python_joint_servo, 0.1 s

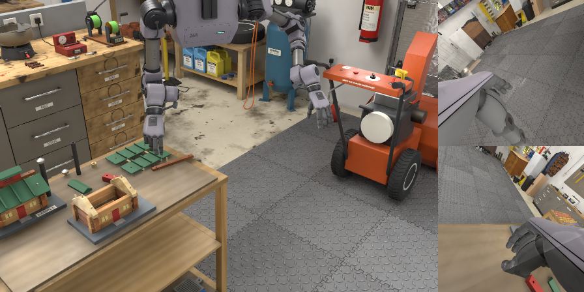R joints -15 3 126 -9 -77 20, 375 -309 891, -2 2 -100, 95 -32 -3, 25, tips 15 27 125, 22 67 126, 5 67 125, -11 40 66, -27 38 59. L joints -49 58 117 7 -29 52, 302 443 849, 0 0 -100, -100 0 0, 96, tips 15 12 123, 26 -105 124, 5 -106 125, -16 -106 122, -40 -102 103. Torso joints 513. Base. Camera 1870 -610 1755, -82 30 -49, 35 94 -1
right.servo_j([-0.264, 0.044, 2.200, -0.156, -1.349, 0.346])
right.gripper.move(0.025)
right.move_thumb(0.015, 0.027, 0.125)
right.move_index(0.022, 0.067, 0.126)
right.move_middle(0.005, 0.067, 0.125)
right.move_ring(-0.011, 0.040, 0.066)
right.move_little(-0.027, 0.038, 0.059)
left.servo_j([-0.849, 1.012, 2.040, 0.129, -0.513, 0.899])
left.gripper.move(0.096)
left.move_thumb(0.015, 0.012, 0.123)
left.move_index(0.026, -0.105, 0.124)
left.move_middle(0.005, -0.106, 0.125)
left.move_ring(-0.016, -0.106, 0.122)
left.move_little(-0.040, -0.102, 0.103)
torso.move(0.513)
base.move(0.000, 0.000, 0.000)

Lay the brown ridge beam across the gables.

right.servo_j([-0.396, -0.031, 2.213, -0.112, -1.194, 0.165])
right.move_middle(0.005, 0.066, 0.125)
right.move_little(-0.027, 0.037, 0.059)
left.servo_j([-0.848, 1.009, 2.040, 0.131, -0.514, 0.894])
